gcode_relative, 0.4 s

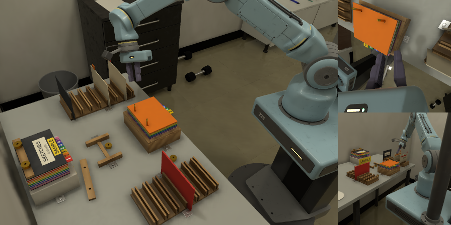R 576 -286 914, 6 50 -86, 64 -68 -35, 19. Base. Camera 806 508 1507, -32 -67 -67, -92 39 5

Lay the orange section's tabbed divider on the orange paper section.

G91 G1 X33.2 Y-29.2 Z12.4 A-18.9 B2.0 C21.7 S19.0
